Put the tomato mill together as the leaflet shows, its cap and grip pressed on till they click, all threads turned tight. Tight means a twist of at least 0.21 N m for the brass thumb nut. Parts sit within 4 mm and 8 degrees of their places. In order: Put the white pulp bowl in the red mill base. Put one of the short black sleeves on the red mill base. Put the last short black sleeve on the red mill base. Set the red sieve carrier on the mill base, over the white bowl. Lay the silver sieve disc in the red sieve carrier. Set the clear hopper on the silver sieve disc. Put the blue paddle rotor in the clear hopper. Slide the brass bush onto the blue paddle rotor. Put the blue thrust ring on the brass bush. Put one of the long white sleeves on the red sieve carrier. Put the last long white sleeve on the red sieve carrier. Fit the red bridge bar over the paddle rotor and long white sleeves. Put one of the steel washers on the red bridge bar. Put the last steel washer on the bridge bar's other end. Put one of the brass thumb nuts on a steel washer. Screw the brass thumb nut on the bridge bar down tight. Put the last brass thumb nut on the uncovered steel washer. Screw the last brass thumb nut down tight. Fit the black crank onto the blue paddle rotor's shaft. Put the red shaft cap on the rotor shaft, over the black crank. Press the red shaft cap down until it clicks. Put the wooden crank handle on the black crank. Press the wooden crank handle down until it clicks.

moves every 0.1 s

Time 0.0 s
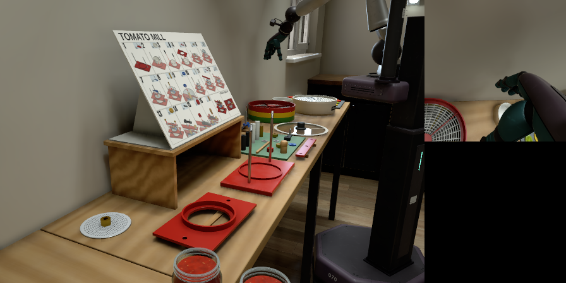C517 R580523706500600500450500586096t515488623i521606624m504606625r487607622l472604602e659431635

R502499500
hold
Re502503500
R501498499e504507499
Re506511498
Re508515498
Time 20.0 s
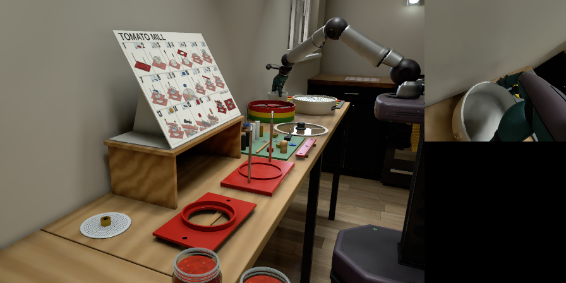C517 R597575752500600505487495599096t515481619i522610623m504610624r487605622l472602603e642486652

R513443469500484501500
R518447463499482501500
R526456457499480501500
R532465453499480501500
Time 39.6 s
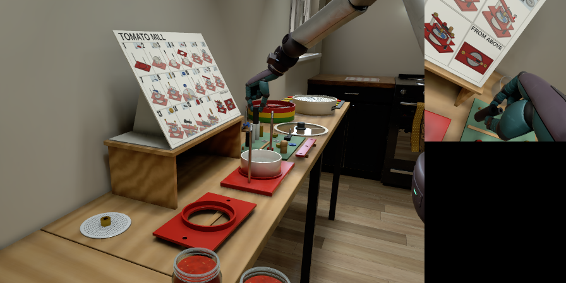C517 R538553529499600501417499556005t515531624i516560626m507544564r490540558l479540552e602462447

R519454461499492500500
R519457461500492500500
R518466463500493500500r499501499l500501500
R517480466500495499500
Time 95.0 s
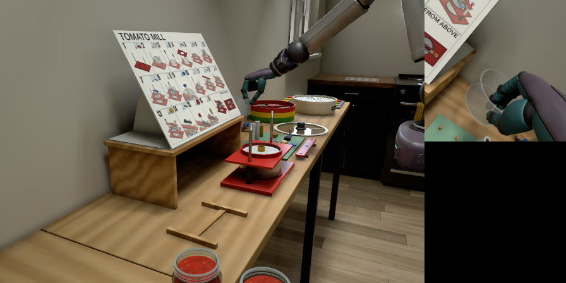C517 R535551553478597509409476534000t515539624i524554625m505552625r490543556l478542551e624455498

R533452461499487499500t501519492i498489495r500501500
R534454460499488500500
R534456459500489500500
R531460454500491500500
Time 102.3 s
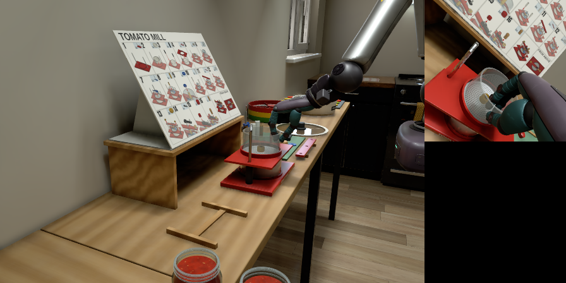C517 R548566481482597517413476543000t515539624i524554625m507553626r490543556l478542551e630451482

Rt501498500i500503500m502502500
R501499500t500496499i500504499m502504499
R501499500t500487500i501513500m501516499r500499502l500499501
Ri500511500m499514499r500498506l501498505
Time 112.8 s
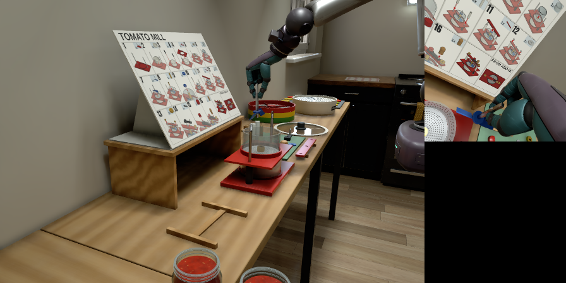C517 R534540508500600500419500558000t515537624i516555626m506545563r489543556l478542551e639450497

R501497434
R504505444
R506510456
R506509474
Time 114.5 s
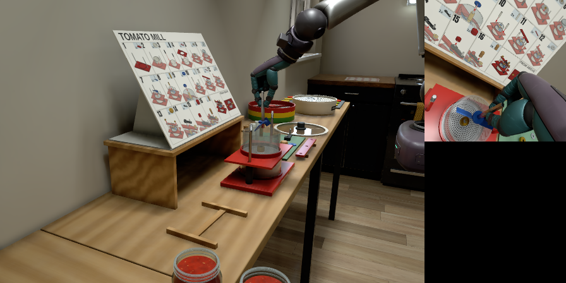C517 R536543488500600500418500558000t515537624i516555626m506545563r489543556l478542551e637450491

R499517499502496500500
R499525499
R500526500501498501500
R502524500
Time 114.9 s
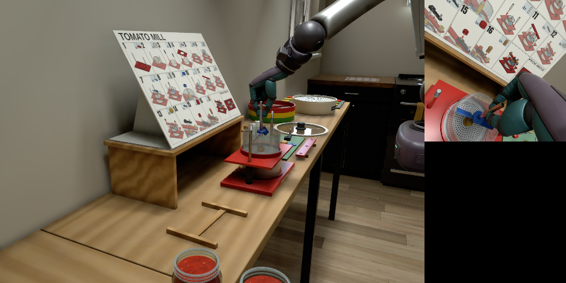C517 R535551487499600502416499555000t515537624i516555626m506545563r489543556l478542551e633451492

R502520500e488505506
R502512500e492504505
hold
hold
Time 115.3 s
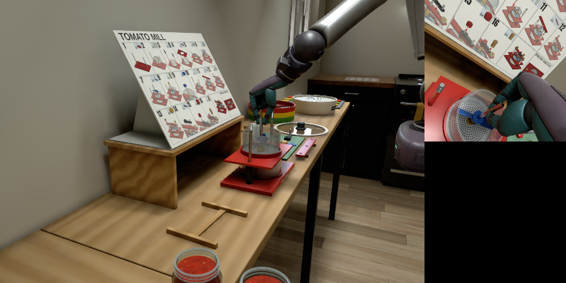C517 R535556487499600502416498555000t515537624i516555626m506545563r489543556l478542551e629452494

hold
hold
hold
R501500501t502513496r500501500
R501502501
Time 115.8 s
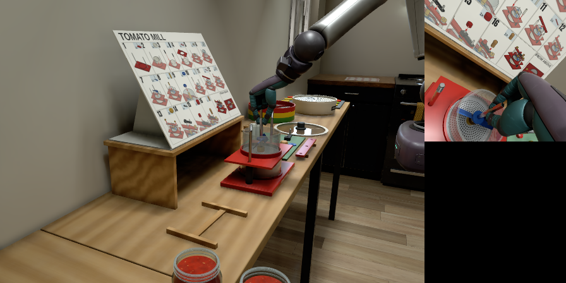C517 R535556487499600502416498555000t515537624i516555626m506545563r490543556l478542551e629452494

R501504501
R502505500
R502506500
R502506500
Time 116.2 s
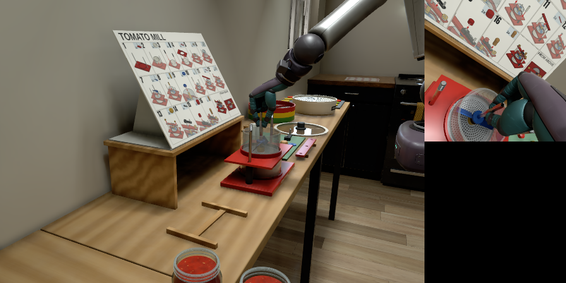C517 R535558487499600502416498555000t516537624i516555626m506545563r490543556l478542551e628453494

R502506501
R502506501
R502505501
hold
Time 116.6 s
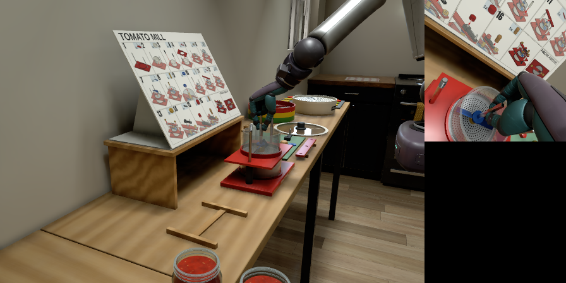C517 R535560487499600502417498555000t516537624i516555626m506545563r490543556l478542551e627453494

hold
hold
Rt502511496i502488495
Rt501505498i501494498
Rt500499500i500501500
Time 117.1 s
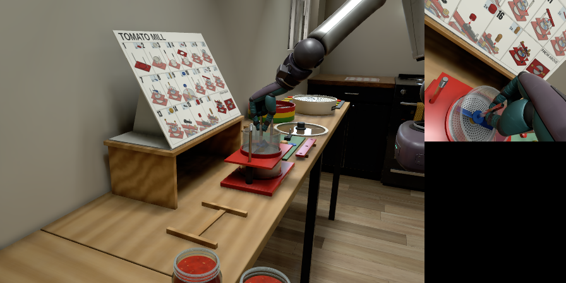C517 R535560487499600502416498555000t516536624i516555625m506545563r490543556l478542551e627453494

Rt500498500i500503500
Rt500496500i500505500
Rt500489500i499512500m500500502r500499502l500499501
Rt500491500m500500504r500498506l501497503
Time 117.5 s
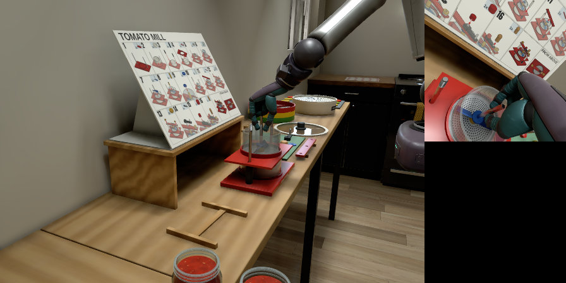C517 R535560487499600502416498555007t516531624i516561626m506545563r490543556l478542551e627453494

Rt499495500i499507500m500499504r500499504l501498504
Rm500499507r500498506l501499506
Rm500500505r500499505l500499504
Ri500499500m500501504r500498503l500499504
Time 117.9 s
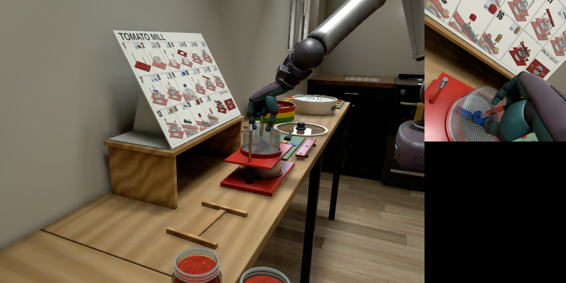C517 R535560487499600502416498555015t515526624i515568626m506544570r490540564l478539557e627453494

R501490500m500500502r500500502l500500502
R501478500m500500502l501500502
R501467500m500500502
R502464501m500500502
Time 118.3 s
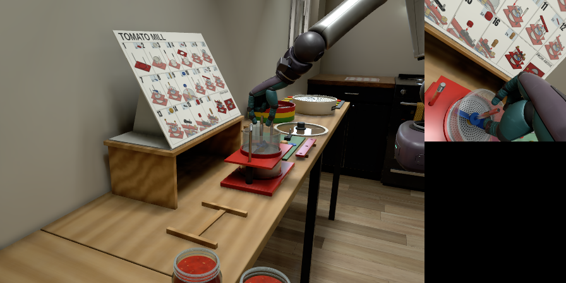C517 R535555487499600502417498555015t515526624i515567626m506544573r490540566l479539559e630452493

R502472501
R502484501
hold
R501498500
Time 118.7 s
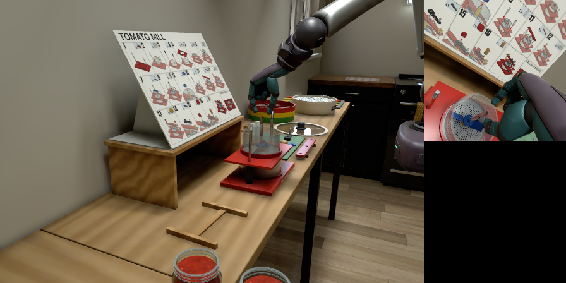C517 R535548487499600502416498555014t515526624i515567626m506544574r490540566l479539560e634450492

hold
hold
hold
hold
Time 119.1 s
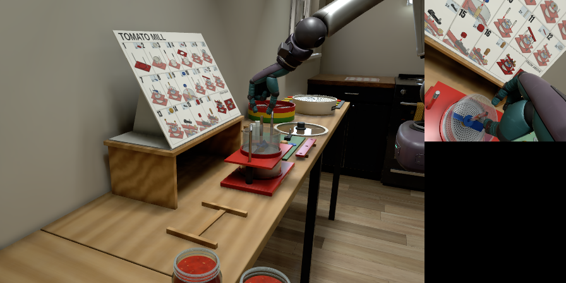C517 R535548487499600502416498555014t515526624i515567626m506544574r490540566l479539560e634450492

hold
hold
Rt500498501i500503501m500500502
Rt500489502i500514502m499501515
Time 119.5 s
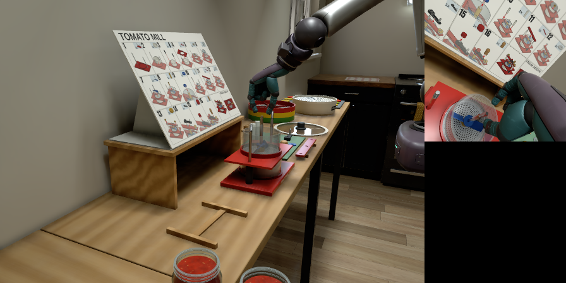C517 R535548487499600502416498555015t515525625i515568626m506544575r490540566l479539560e634450492

Rt500475502i501526501m498519539
Rt500468498i505531498m498547546
Rt500474496i505523496m500558532
Ri507512497m502540511
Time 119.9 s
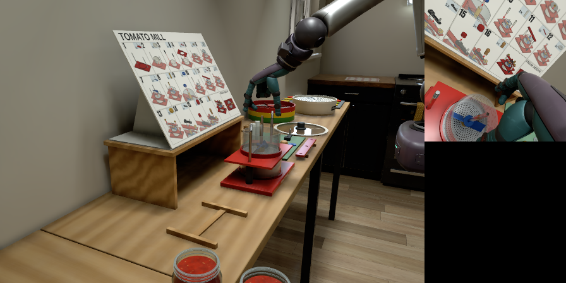C517 R535548487499600502416498555083t515494625i519601626m504585624r490540566l479539560e634450492

Rm502521501
hold
Ri501501500
hold
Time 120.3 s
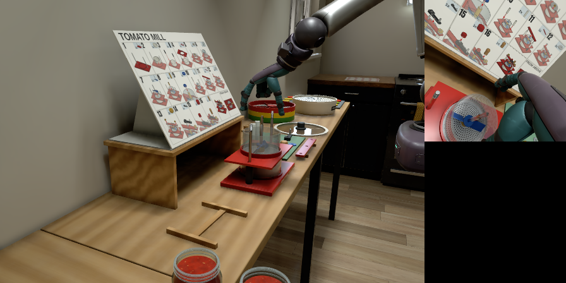C517 R535548487499600502416498555096t515488623i524606624m506606626r490540566l479539560e634450492

hold
hold
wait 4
R507502517t500506502i500497501m500497500
R512505535t500517502i500488501m500489500
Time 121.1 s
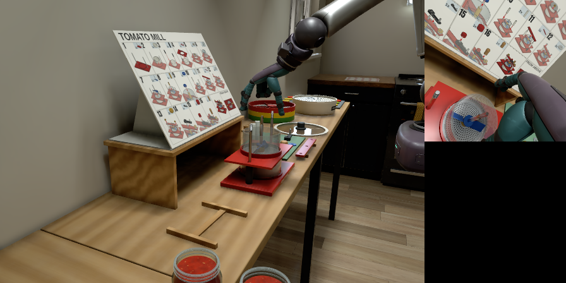C517 R536548488499600502416498555096t515489623i524605624m506605625r490540566l479539560e635450492

R518508554500501500500m500488500
R520509562t500511500i500489500m500489500
R519511565t500508499i500489500m500488500e511500513
R517512566499501500500t500511500i500488500m500488500e507503518
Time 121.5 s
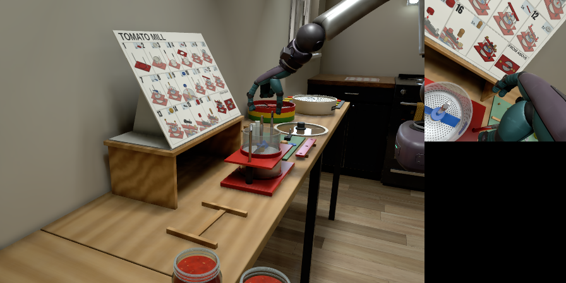C517 R541551508499600502417498555068t515507625i524589626m506590626r490540566l479539560e639450494

R514514567t500512500i500489500m500488500e502505523
R512516567500502500500t500511500i500489500m500488500e498508527
R509517567500502500500t500509500i500488500m500488500e495510532
R508517567t500502499i500498499m500498499
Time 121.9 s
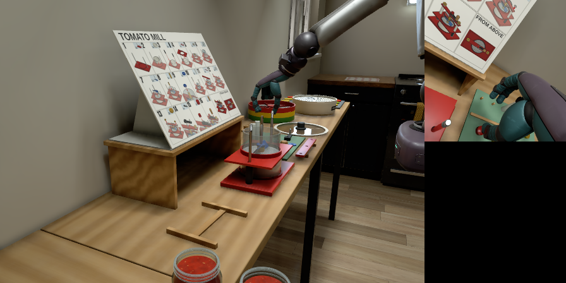C517 R545557530500600501418499557039t515520625i524574626m506574626r490540566l479539560e639452503

R507517567t501512498i499494499m500494498r500500498l500501498
R507518567500501500500t500501500i500498500m500498500r500500501l500501500
R506518567t501510498i499492499m500493499r500500499l500500499
R506518567500502500500t500497501i500499501m500499501r500500501l500500501
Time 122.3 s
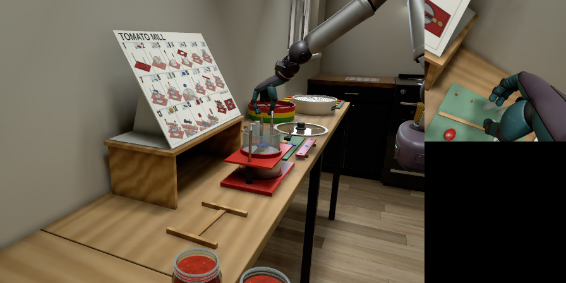C517 R547563553500600500418500558028t515526624i523569625m506569625r490540566l479540559e638458517

R506518566t501507499i500497500m500497500r500500499l501500500e505529547
R507519566500502500500t499495501i501502501m500502501r500500501l500500501
R508522564
R508525560i500502500
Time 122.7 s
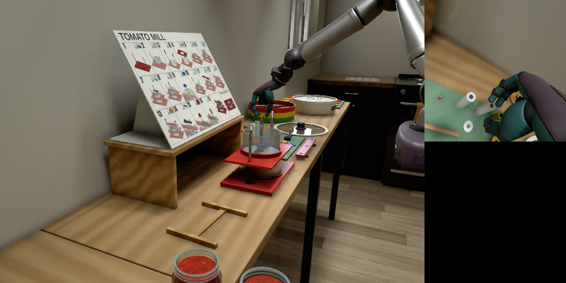C517 R549570576500600500419500559028t515526624i524569626m506569625r490540566l478539559e641468533

R507527548500501500500
R505526535
R503518520
hold
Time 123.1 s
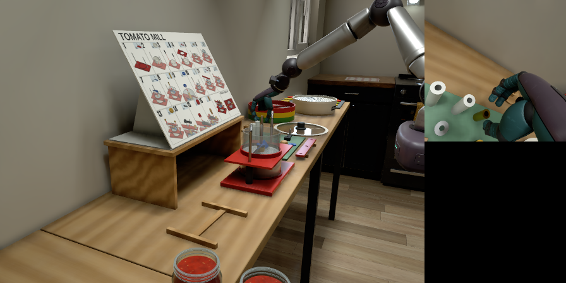C517 R551579590501600499420501560031t515524624i523570625m506570625r490540566l478539560e641478543

hold
R501499499
hold
hold
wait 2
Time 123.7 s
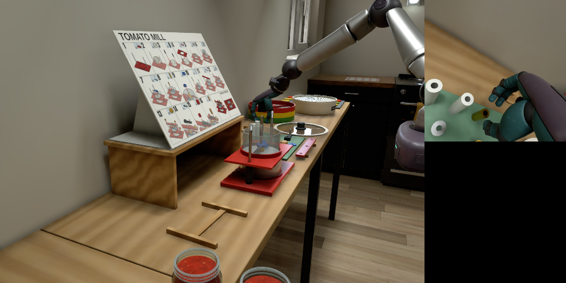C517 R551579591501600500420501560031t515524624i523570625m506570625r490540566l478539560e641478543

R500499498
hold
R500499498
hold
R500499499
hold
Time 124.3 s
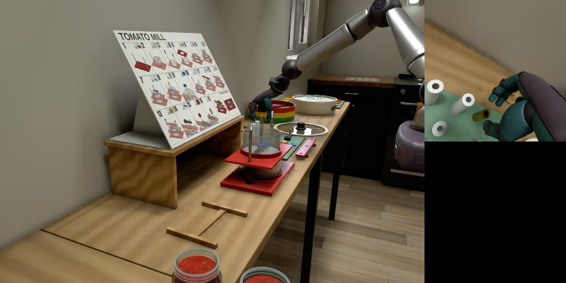C517 R551579591501600500420501560031t515524624i523570625m506570625r490540566l478539560e640478543

hold
R501508499
R501516499
R501521498500500501500
R501519499
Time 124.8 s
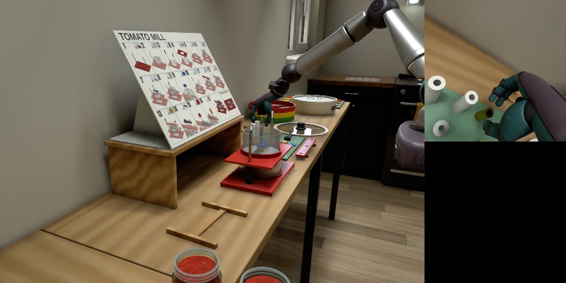C517 R551584591500600500420500560031t515524624i523570625m506570625r490540566l478539560e638480544

hold
R501505499
hold
R501500499
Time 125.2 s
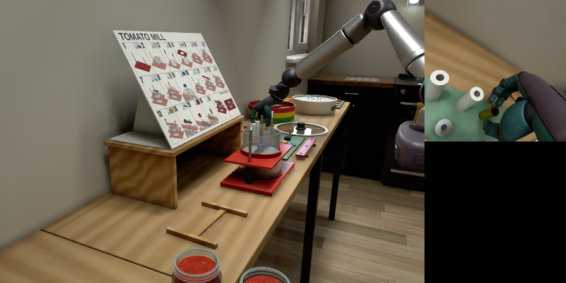C517 R551587590500600500420500560031t515524624i523570625m506570625r490540566l478539560e637480544

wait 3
Rt500505500i500495500m500495500
hold
Rt500505500i500495500m500495500
Rt500504500i500495500m500495500
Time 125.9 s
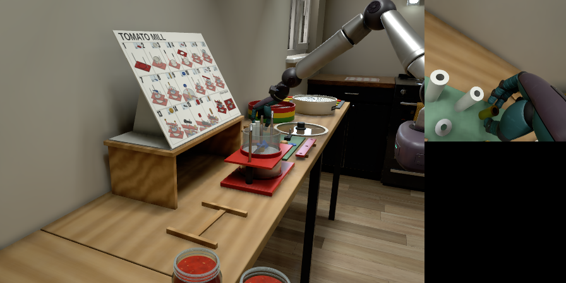C517 R551587590500600500420500560021t515528624i523565625m506565625r490540566l478539560e637480544

Rt500504500i500495500m500495500
Rt500504500i500495500m500495500
Rt500504500i500495500m500495500
Rt500502500i500495500m500494500
